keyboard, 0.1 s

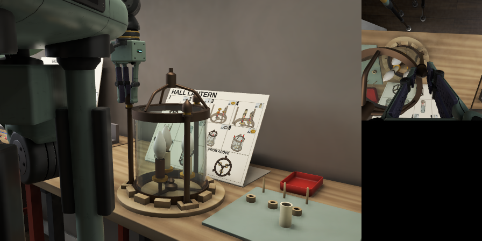R -141 92 900, 0 100 0, -80 0 60, 23. Base. Camera 367, 0 18 98, 100 0 0

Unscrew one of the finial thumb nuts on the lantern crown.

> q12 x5
